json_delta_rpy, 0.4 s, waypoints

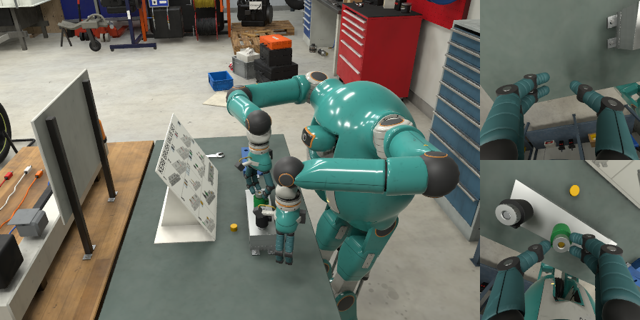R 390 98 134, -1 1 -100, 30 -95 -1, 29, tips 0 -23 145, 12 23 147, -12 22 147. L 426 375 134, 0 0 -100, -55 -83 0, 31, tips 0 24 145, 12 -24 147, -12 -24 146. Base. Camera 755 1065 830, -26 -83 -49, -95 32 -4

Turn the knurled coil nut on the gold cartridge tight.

{"right": {"position": {"x": -0.7, "y": -1.4, "z": -0.1}, "rotation": {"roll": 0.1, "pitch": -0.5, "yaw": 54.0}, "thumb": {"thumb_x": 0.0, "thumb_y": -0.1, "thumb_z": 0.0}, "index": {"index_x": 0.0, "index_y": -0.4, "index_z": -0.1}, "middle": {"middle_x": 0.0, "middle_y": -0.6, "middle_z": -0.1}}, "left": {"position": {"x": 0.0, "y": 0.1, "z": -0.1}, "grip": 0.24, "thumb": {"thumb_x": 0.0, "thumb_y": -0.2, "thumb_z": 0.0}, "index": {"index_x": 0.0, "index_y": 0.2, "index_z": 0.0}, "middle": {"middle_x": 0.0, "middle_y": -0.5, "middle_z": 0.0}}}
